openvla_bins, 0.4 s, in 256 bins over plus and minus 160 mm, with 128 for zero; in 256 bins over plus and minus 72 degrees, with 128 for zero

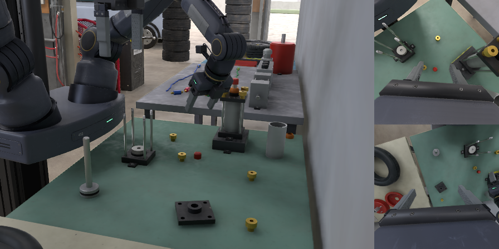R -133 -159 761, -3 94 33, 39 -29 87, 110. L 37 -54 1097, -30 63 71, 86 -14 49, 67. Base. Camera 473, 3 -94 -33

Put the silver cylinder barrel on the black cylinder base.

128 128 128 128 128 128 255 219 135 144 98 133 111 167 128 128 128
